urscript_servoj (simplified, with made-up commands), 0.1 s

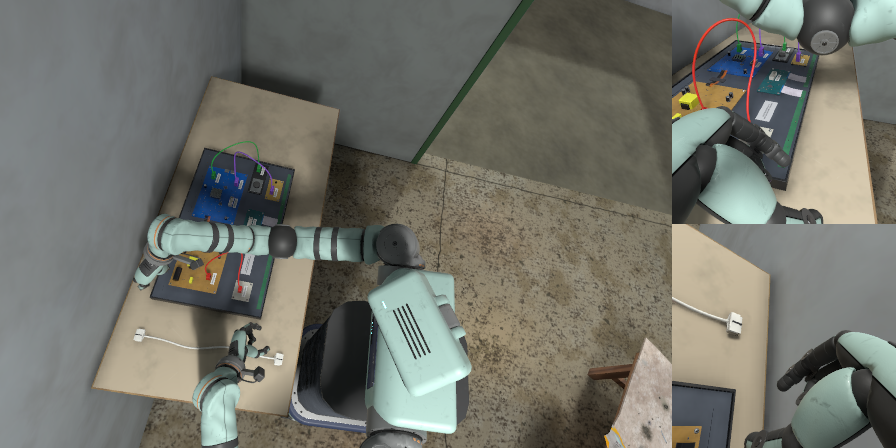R joints 75 14 -6 65 72 -117 11, 661 -95 955, 1 -20 -98, 61 78 -15, 26, tips 13 13 105, 13 66 105, 5 36 62. L joints 69 54 -55 115 127 -64 42, 373 9 951, -64 -32 -70, -53 84 10, 27, tips 12 -12 104, 13 -67 105, 6 -36 62. Torso joints 195. Base. Camera 385 164 1960, -14 -45 -88, -97 -12 21
right: servoj([1.3072, 0.2507, -0.1036, 1.1292, 1.2636, -2.0460, 0.1910])
right: rq_move(174)
right: set_thumb([0.013, 0.013, 0.105])
right: set_index([0.013, 0.066, 0.105])
right: set_middle([0.005, 0.036, 0.062])
left: servoj([1.2117, 0.9437, -0.9533, 2.0144, 2.2080, -1.1146, 0.7283])
left: rq_move(171)
left: set_thumb([0.012, -0.012, 0.104])
left: set_index([0.013, -0.067, 0.105])
left: set_middle([0.006, -0.036, 0.062])
set_torso([0.195])
set_base([0.000, 0.000, 0.0000])

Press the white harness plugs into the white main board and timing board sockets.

right: servoj([1.3260, 0.2141, -0.1801, 1.0391, 1.3005, -1.8776, -0.0947])
right: rq_move(173)
left: servoj([1.1079, 0.8772, -0.9434, 1.8996, 2.3879, -1.2260, 0.4976])
left: rq_move(170)
set_base([0.000, 0.000, 0.0002])
